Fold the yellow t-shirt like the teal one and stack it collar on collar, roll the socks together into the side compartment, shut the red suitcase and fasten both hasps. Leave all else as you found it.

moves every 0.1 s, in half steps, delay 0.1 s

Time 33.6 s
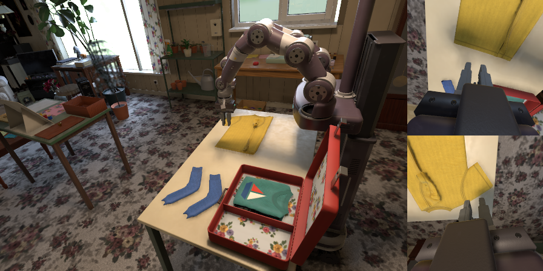C533 R524649582500600500406500534018e575548566 L514649507500600499594500465019e553539486

hold
hold
hold
hold
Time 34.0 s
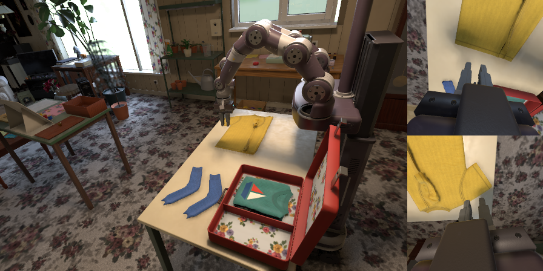C533 R524649583500600500406500534018e575548566 L513650507500600499594499465019e552539486

hold
R497516501500494500512 L497516503500502500512
R496534501500488500500 L491534507500504500500
R495552502500482500500 L488550510500504500500
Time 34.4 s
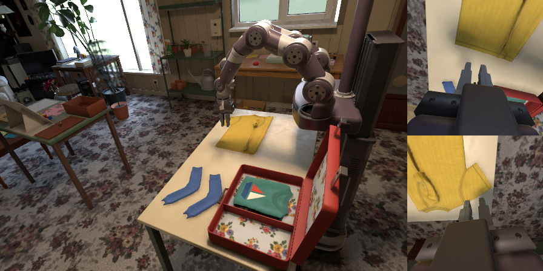C533 R523653583501600500405501531018e574550567 L512653508501600499593499464031e551542487

R492558504500480500500 L483558511502506501500
R492566504500476500500 L483566513502506501500
R490570503499474502500 L482570515501508503500
R489574502499474502500 L482572515499508502500
